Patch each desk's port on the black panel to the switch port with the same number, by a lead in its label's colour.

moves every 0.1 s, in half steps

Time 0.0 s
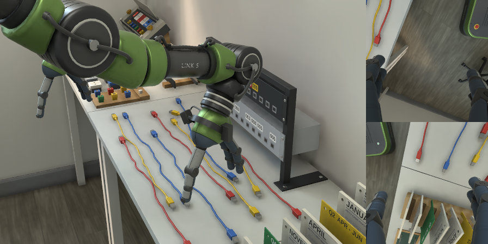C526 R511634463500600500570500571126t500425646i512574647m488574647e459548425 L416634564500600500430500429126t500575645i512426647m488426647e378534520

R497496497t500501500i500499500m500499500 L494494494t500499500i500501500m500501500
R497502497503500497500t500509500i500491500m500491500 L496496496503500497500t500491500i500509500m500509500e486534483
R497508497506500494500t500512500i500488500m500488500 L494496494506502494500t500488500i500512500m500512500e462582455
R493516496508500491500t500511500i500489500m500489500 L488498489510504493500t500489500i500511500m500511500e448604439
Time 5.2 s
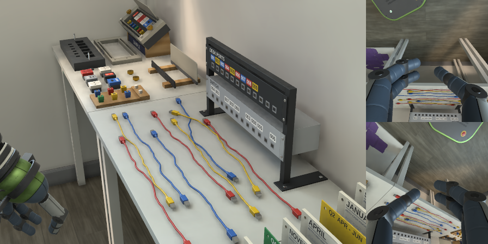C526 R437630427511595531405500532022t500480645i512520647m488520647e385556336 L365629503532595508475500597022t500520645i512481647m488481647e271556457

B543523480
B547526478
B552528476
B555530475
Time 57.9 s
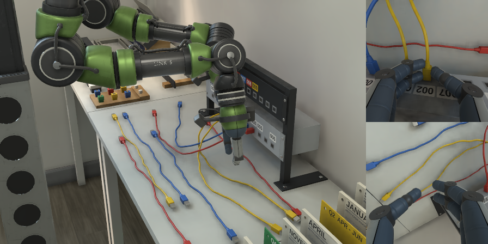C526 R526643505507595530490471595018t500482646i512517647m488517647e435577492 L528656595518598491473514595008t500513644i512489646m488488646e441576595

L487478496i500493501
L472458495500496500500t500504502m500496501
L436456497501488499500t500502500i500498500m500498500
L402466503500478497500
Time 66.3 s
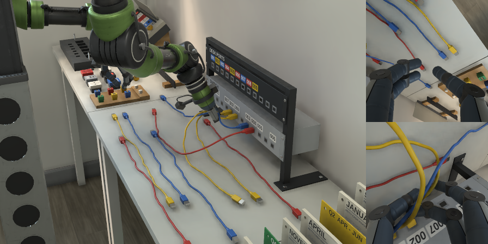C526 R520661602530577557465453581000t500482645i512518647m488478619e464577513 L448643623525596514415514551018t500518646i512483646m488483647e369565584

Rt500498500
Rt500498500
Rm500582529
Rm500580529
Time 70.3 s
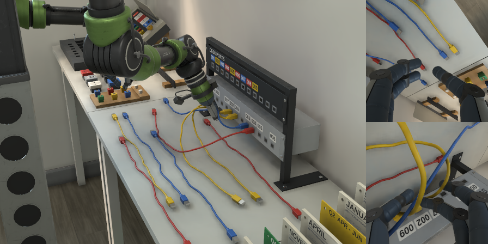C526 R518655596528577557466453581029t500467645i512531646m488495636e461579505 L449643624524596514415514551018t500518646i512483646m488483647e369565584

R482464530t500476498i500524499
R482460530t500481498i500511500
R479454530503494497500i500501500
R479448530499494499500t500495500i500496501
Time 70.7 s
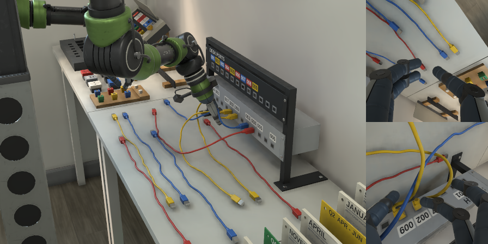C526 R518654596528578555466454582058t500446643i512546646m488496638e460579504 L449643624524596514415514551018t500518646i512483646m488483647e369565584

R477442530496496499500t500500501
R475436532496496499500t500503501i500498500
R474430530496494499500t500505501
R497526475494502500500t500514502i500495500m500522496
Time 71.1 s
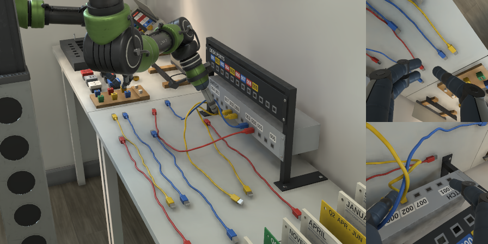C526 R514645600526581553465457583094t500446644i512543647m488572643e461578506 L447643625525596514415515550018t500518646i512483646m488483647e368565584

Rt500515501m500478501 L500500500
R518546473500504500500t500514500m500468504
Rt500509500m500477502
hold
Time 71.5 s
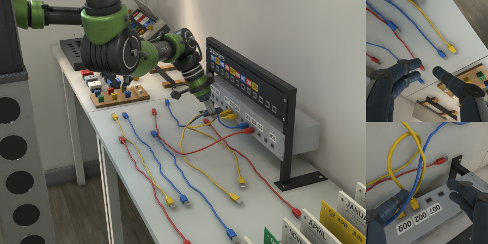C526 R517653596527581552467457584060t500463645i512539647m488542647e461579505 L448643624525596514415514551018t500518646i512483646m488483647e369565585

Rm500495500
hold
Rt500499500
Rt500498500m500499500
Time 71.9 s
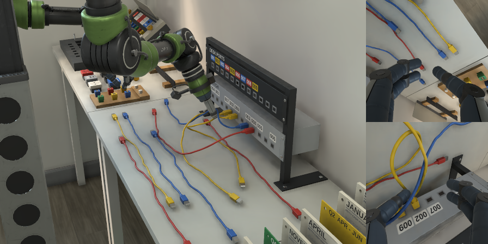C526 R516652596528581552467457584058t500464645i512539647m488539647e461579505 L448643624525596514415515551018t500518646i512483646m488483647e369565584

Rt500497500
Rt500497500
Rt500496500
Rt500496500
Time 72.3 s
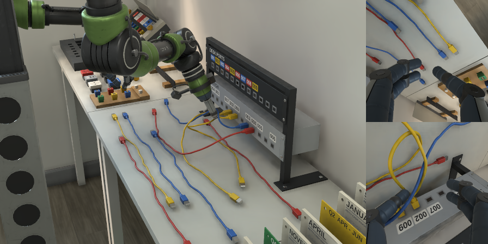C526 R517652596528581552467457584060t500462645i512539647m488539647e461579505 L448643624525596514415515551018t500518646i512483646m488483647e369565584

Rt500496500
R500498497t500496500
R497492492499500501500
R491484486t500496500
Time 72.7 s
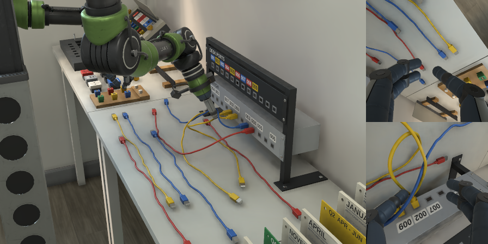C526 R516652595527581552467457584061t500461645i512539647m488539647e461579505 L448643625525596514415515551018t500518646i512483646m488483647e369565584

R488478480497500503500
R485474480497500503500
R484472479496502504500
R481470482496500504500
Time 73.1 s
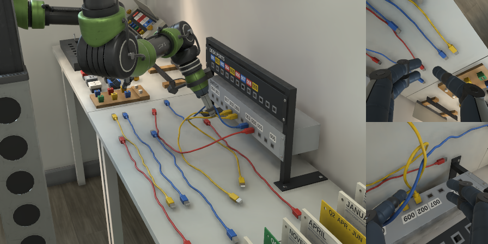C526 R514647592526583550469458585064t500458645i512539647m488539647e459579502 L448643624525596514415514551018t500518646i512483646m488483647e369565584

R479468485493500504500t500500501
R476466488489496503500t500501501
R473464493486496503500
R473466499483494503500t500502500
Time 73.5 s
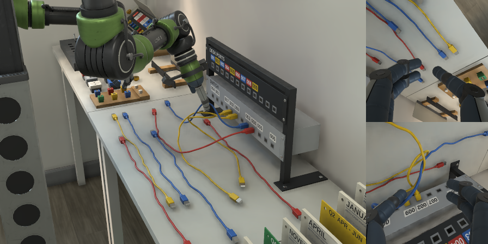C526 R510642590524586546468463587064t500458646i512539647m488539647e458579500 L448643624525596514415515551018t500518646i512483646m488483647e369565584

R472466503482492505500
R472468503482492505500t500502499
R472468503480492503500
R472468503482492502500
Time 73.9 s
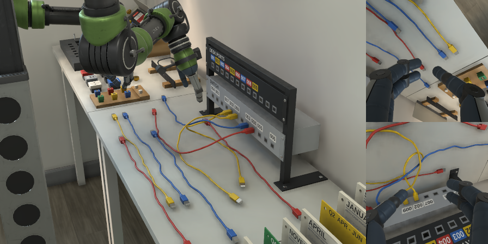C526 R505636590520591536465472589062t500460645i512539647m488539647e459579504 L448643624525596514415515551018t500518646i512483646m488483647e369565584

R472468503482492502500
R473472502483492503500
R482480502487496502500
R490490499
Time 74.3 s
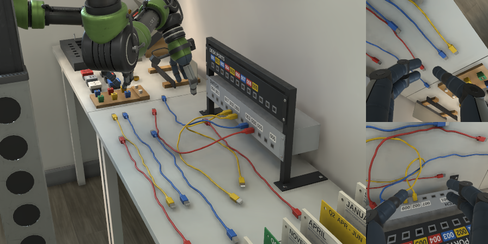C526 R500631591517595527461482590062t500460645i512539647m488539647e460578508 L448643624525596514415515551018t500518646i512483646m488483647e369565584

hold
hold
hold
hold
R501498499
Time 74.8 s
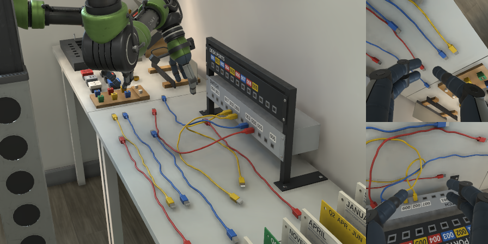C526 R500631591517595527461482590062t500460645i512539647m488539647e460578509 L448643624525596514415515551018t500518646i512483646m488483647e369565584

hold
R501500499
hold
R500500497
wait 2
R516508498499498501500t500507500i500493500m500493500
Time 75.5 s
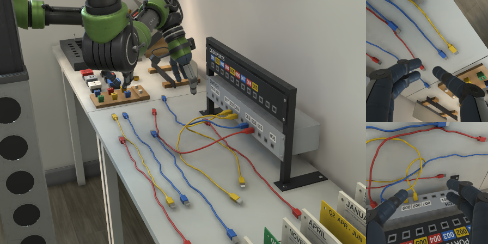C526 R500631590517595527461482590062t500460645i512539647m488539647e460578509 L448643624525596514415515551018t500518646i512483646m488483647e369565584

R531516499497498506500t500512500i500488500m500488500
R542522499496498507500t500512500i500488500m500488500
R544524498496498507500t500512500i500487500m500488500
R545524499494496506500t500512500i500487500m500488500
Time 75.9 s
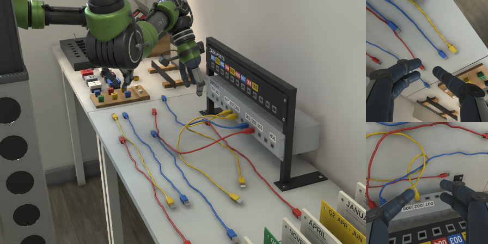C526 R506634591514596525460482590040t500471645i512529647m488528647e462578512 L448643624525596514415515551018t500518646i512483646m488483647e369565584

R545524499494496506500t500503499i500497499m500497499
R545524499494498506500t500509498i500493498m500492498
R544524498496498507500t500501500i500499500m500499500
R544524498496498507500t500507499i500493499m500494499
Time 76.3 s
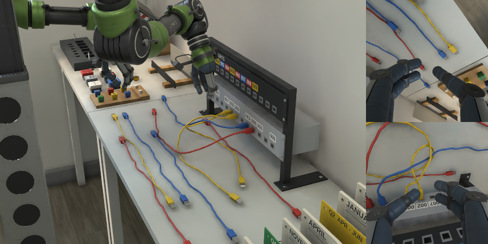C526 R515639591509597522459484590021t500481644i512519646m488519646e466576517 L448643624525596514415515551018t500518646i512483646m488483647e369565584

R544522498496498507500t500500501i500499501m500499501
R540524499496498504500t500503499i500497499m500497499
R535524501496498504500t500509497i500492498m500492498
R530522504t500501500i500498500m500499500
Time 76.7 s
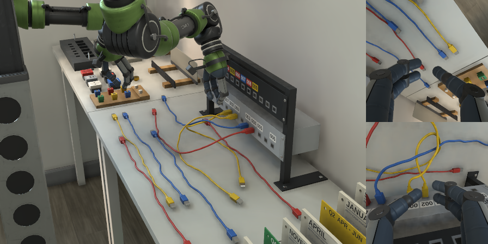C526 R522644591505598519459485590014t500485644i512515646m488516645e471574521 L448643624525596514415514551018t500518646i512483646m488483647e369565584

R526522505499500501500t500505499i500495499m500496499
R523520505t500494503i500504502m500504502
R520520505t500495502i500504501
R513512504
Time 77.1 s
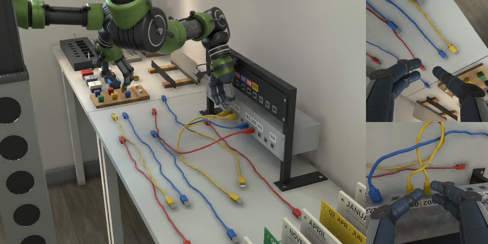C526 R527648592504598518459485590014t500484645i512515646m488516646e474572525 L448643625525596514415515551018t500518646i512483646m488483647e369565584

hold
hold
hold
hold
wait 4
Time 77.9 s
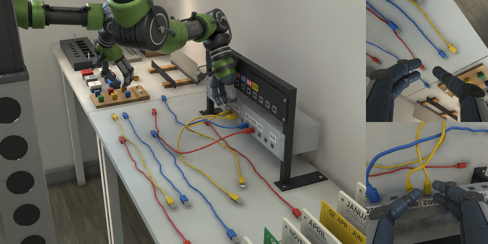C526 R528649593504598518459485590018t500482645i512517646m488517647e475572526 L448643625525596514415514551018t500518646i512483646m488483647e369565584

R497508500
R497520503
R499526504
R500524506500498500500
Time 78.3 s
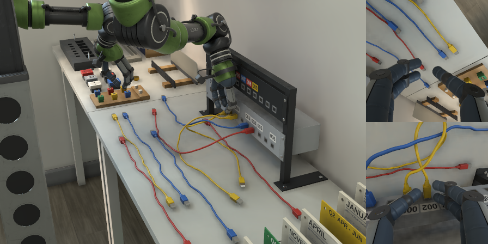C526 R528652593504598518459485590018t500482645i512517646m488517647e475572527 L448643624525596514415514551018t500518646i512483646m488483647e369565584

R501522501
R501520499
R501514499
hold
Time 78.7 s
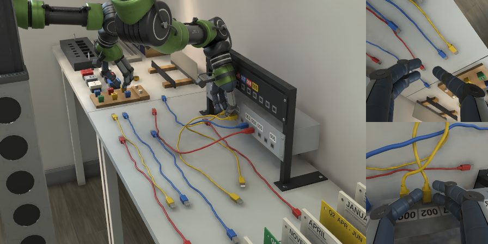C526 R528655594504598518458485590015t500485644i512517646m488517647e476571529 L448643625525596514415515551018t500518646i512483646m488483647e369565584

Rt500496501
hold
Rt500495502
Rt500494502
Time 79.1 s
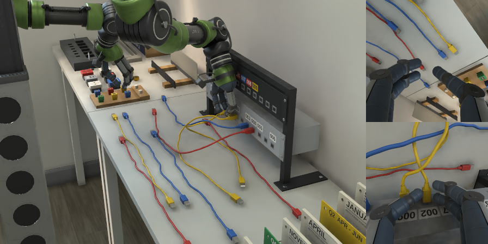C526 R528655594504598518458485590015t500485644i512517646m488517647e477570530 L448643625525596514415515551018t500518646i512483646m488483647e369565584

hold
Rt500493502
R500504494501500501500
Rt500497501i500495500m500495500
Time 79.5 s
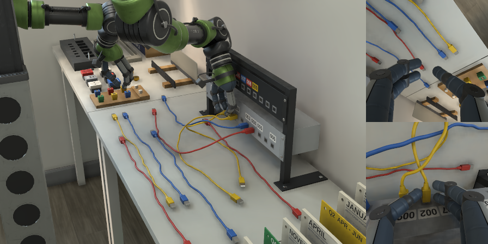C526 R528655594504598518458485590016t500484645i512517646m488517647e477570530 L448643625525596514415515551018t500518646i512483646m488483647e369565584

R503504494t500498501
Rm500495500
Ri500495500m500494500
Ri500495500m500499500
Ri500495500
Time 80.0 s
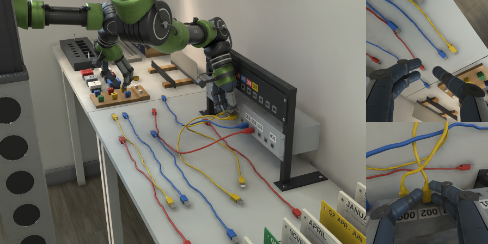C526 R528655594504598518458485590010t500485645i512511647m488513648e477570530 L448643625525596514415515551018t500518646i512483646m488483647e369565584

Rt500501500i500498499m500495498
Rt500509497i500493497m500489496
Rt500515493i500488494m500484493
R507502498t500516492i500486493m500483492
R513502501t500516493m500483493
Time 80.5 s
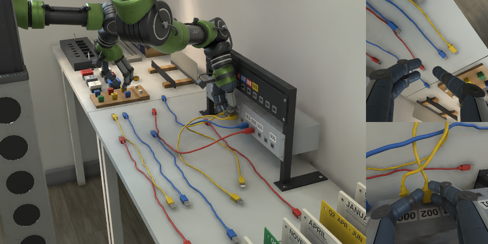C526 R528656594503598518458485589007t500487644i512510646m488512647e477570530 L448643625525596514415515551018t500518646i512483646m488483647e369565584

R518500504i500486494
R521500504
hold
hold
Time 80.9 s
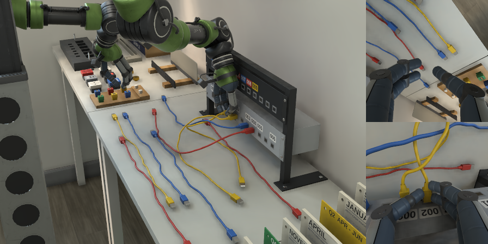C526 R529656594503598518458485589007t500487643i512510646m488512647e478569531 L447643624525596514415515551018t500518646i512483646m488483647e369565584

hold
R514500503
R508500500
R501500499
R497500497
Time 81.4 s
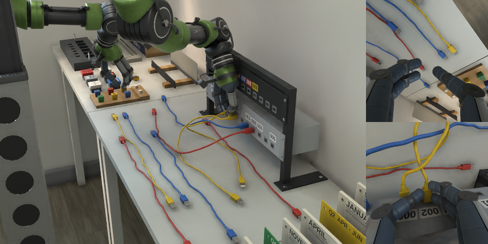C526 R529656594503598518458485589007t500487644i512510646m488512647e477570530 L447643624525596514415515551018t500518646i512483646m488483647e369565584

R494500494
hold
hold
hold
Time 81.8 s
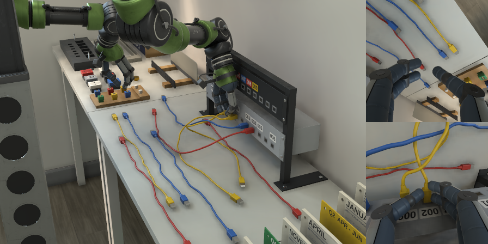C526 R528655594503598519458485589007t500487644i512510646m488512647e477571529 L448643625524596514415514551018t500518646i512483646m488483647e369565584

hold
R499502496t500511496i500491496m500487495
R500502497t500503500i500500499m500497498
R499498496t500496501i500506500m500504499
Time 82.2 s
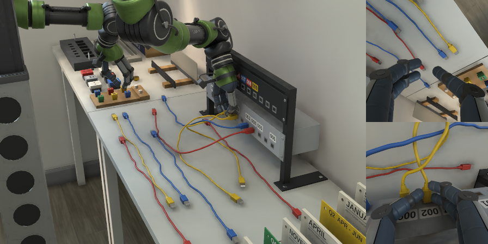C526 R528655594504598518458485589008t500487644i512511646m488513647e477570529 L448643625525596514415515551018t500518646i512483646m488483647e369565584

R490478493500502500500t500495502i500507501m500505500
R479458488500506500500t500494502i500507501m500504500
R464454477501518501500i500504500
R453462466501530501500t500499500i500501500m500501500
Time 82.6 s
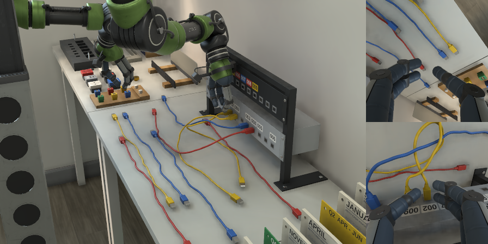C526 R524649592504598518464484592019t500481646i512517647m488517647e474572525 L448643625524596514415514551018t500518646i512483646m488483647e369565584

R447474460506540500500
R445478459508544500500
R453484457511544500500
R461486454513542498500
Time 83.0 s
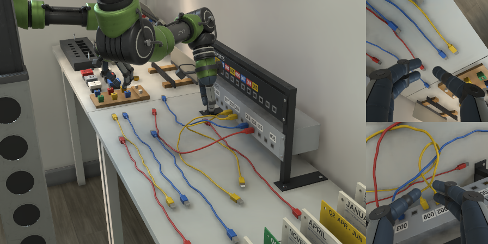C526 R515646584510597522490479597018t500482646i512517647m488517647e467576516 L448643624525596514415515551018t500518646i512483646m488483647e369565584

R476490450513542498500
R491494446511540500500
R505498446510540501500
R512502445510540501500
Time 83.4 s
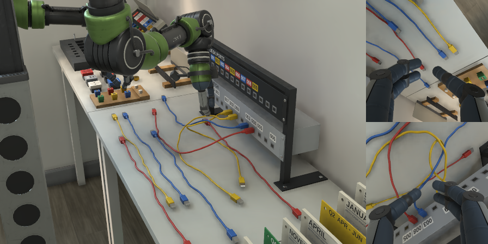C526 R514645575517595525514472595018t500482646i512517647m488517647e463578506 L448643624525596514415515551018t500518646i512483646m488483647e369565584

R517502445508542500500
R519502443507542501500
R517502445506540503500
R519502446506540503500
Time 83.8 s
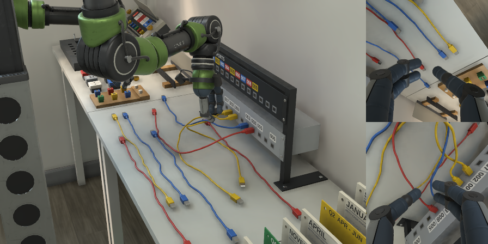C526 R518645565522594525538468587018t500482646i512517647m488517647e460579500 L448643624525596514415515551018t500518646i512483646m488483647e369565584

R517502445506540503500
R519502446504542501500
R516504446504542501500
R517502447504542501500
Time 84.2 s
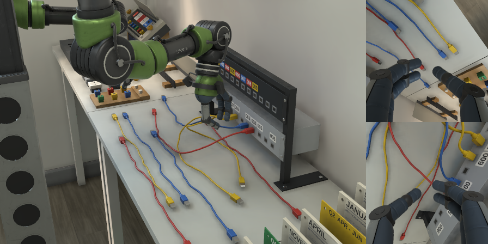C526 R521646557526594522557467575018t500482646i512517647m488517647e457579496 L448643624525596514415515551018t500518646i512483646m488483647e369565584

R517502447506540503500
R517502447504540504500
R517504450504540504500
R519508452503540503500
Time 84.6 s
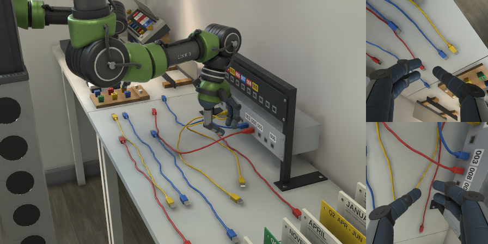C526 R525646546529594517577466554018t500482646i512517647m488517647e455579494 L448643624525596514415515551018t500518646i512483646m488483647e369565584

R518514456503538503500
R516518460501538504500
R518522464501536504500
R518526467500534506500
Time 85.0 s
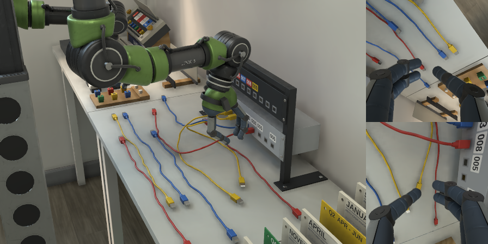C526 R529650539530595511588468534018t500482646i512517647m488517647e454579494 L448643624525596514415515551018t500518646i512483646m488483647e369565584

R518528470500534508500
R516530471499532510500
R519530471497532511500
R518528473496530513500
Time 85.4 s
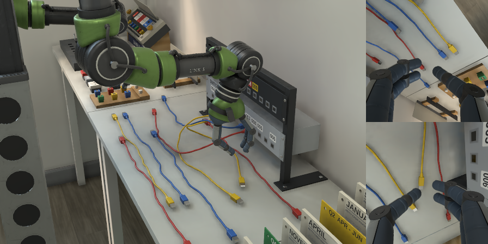C526 R532655533526597504595474516018t500482646i512517647m488517647e458579496 L448643624525596514415514551018t500518646i512483646m488483647e369565584

R518524476495526514500
R512520479495520514500
R508512486496514510500
hold
